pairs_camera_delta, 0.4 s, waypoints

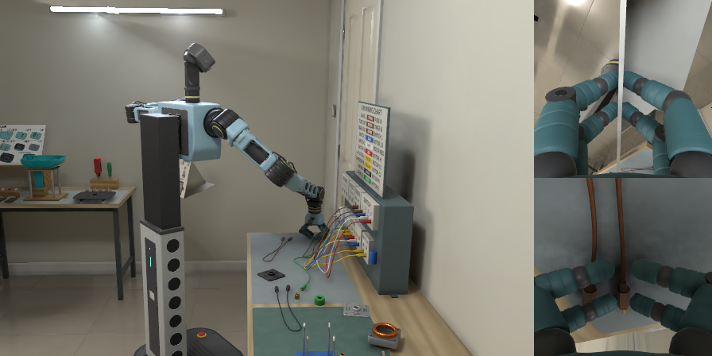R 212 278 2137, 1 96 28, -95 -8 31, 12, tips 19 -14 108, 19 14 107, -19 14 107, -19 -14 107. L -471 -187 2569, -21 98 5, 77 13 62, 0, tips 19 4 129, 19 -9 129, -19 -9 130, -19 3 129. Base. Camera 713, 1 -98 -21

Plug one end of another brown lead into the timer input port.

R: position x=+1 y=+7 z=+2 rotation rx=+0.0 ry=+0.1 rz=-0.2 grip=-7 thumb thumb_x=+0 thumb_y=+3 thumb_z=+1 index index_x=+0 index_y=-4 index_z=+2 middle middle_x=+0 middle_y=-4 middle_z=+2 ring ring_x=+0 ring_y=+4 ring_z=+2 | L: position x=+0 y=-1 z=+0 rotation rx=+0.0 ry=+0.0 rz=+0.1 thumb thumb_x=-1 thumb_y=-18 thumb_z=-10 index index_x=+0 index_y=+33 index_z=-25 middle middle_x=+0 middle_y=+38 middle_z=-31 ring ring_x=+1 ring_y=-34 ring_z=-27 | base forward=+0 left=+0 turn_left=+0.0
